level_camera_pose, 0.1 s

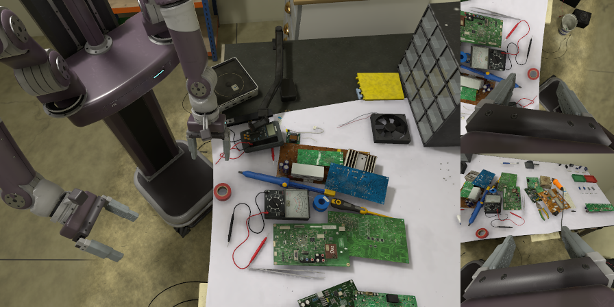R -305 680 197, 73 63 -26, -7 -30 -95, 94. L -126 756 444, -3 94 -34, -99 0 10, 84. Camera 1777, -8 86 50, 100 9 0
R424670299573563474493470405094 L469689361497594466401500510084

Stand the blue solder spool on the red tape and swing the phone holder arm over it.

R424676299 L469695361
